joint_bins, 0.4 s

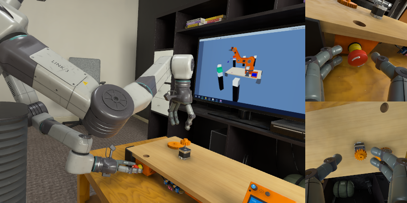R joints 76 31 -36 91 49 -110 -57, 769 -297 245, 8 2 -100, 0 100 1, 55, tips 0 -37 145, 12 36 146, -12 36 146. L joints 46 -6 -71 75 120 59 10, 624 -194 36, 95 -18 -27, -11 -96 26, 55, tips 0 37 146, 12 -35 147, -12 -35 147. Torso joints 22. Camera 245 -847 447, 56 81 -16, 83 -56 6

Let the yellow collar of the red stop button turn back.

128 128 128 128 128 128 128 112 128 128 128 128 128 128 128 128 128 122 139 124 154 136 138 117 110 128 128 128 128 128 128 128 128 128 128
